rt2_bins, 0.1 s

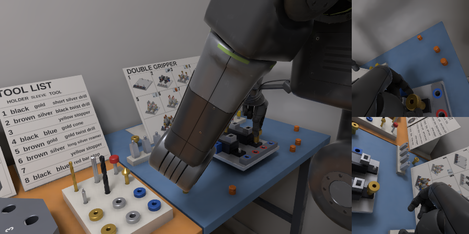R 535 -137 152, 0 0 -100, 25 97 0, 21, tips 15 22 124, 15 73 125, 6 44 74, -10 40 66, -22 39 60. L 343 -89 97, 2 0 -100, -53 85 -1, 14, tips 18 -27 124, 15 -68 125, 7 -44 70, -10 -42 62, -22 -41 56. Base. Camera -187 456 425, 84 -42 -36, -46 -88 -4

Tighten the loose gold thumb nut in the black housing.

0 128 128 128 128 128 128 199 128 128 128 128 128 128 128 128 128 128 128 128 128 128 128 128 128 128 128 128 128 255 126 125 127 129 132 127 128 128 128 128 128 128 128 128 128 128 128 128
